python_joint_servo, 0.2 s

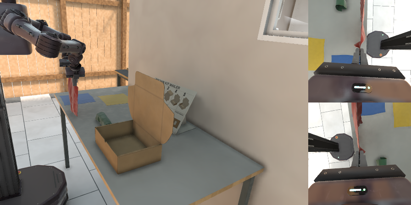R joints 56 63 -76 123 -63 -6 52, 357 -119 1051, 0 44 -90, 100 1 0, 2. L joints 74 63 -96 124 -55 -3 55, 358 119 1052, 0 -44 -90, -100 0 0, 2. Torso joints 919. Base. Camera 137 -1573 1461, 46 82 -34, 88 -47 6
right.servo_j([0.982, 1.092, -1.324, 2.150, -1.092, -0.108, 0.908])
right.gripper.move(0.002)
left.servo_j([1.284, 1.104, -1.671, 2.167, -0.955, -0.061, 0.964])
left.gripper.move(0.002)
torso.move(0.919)
base.move(0.000, 0.000, 0.000)

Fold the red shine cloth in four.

right.servo_j([0.975, 1.066, -1.334, 2.102, -1.087, -0.116, 0.880])
right.gripper.move(0.000)
left.servo_j([1.270, 1.080, -1.678, 2.121, -0.945, -0.068, 0.947])
left.gripper.move(0.000)
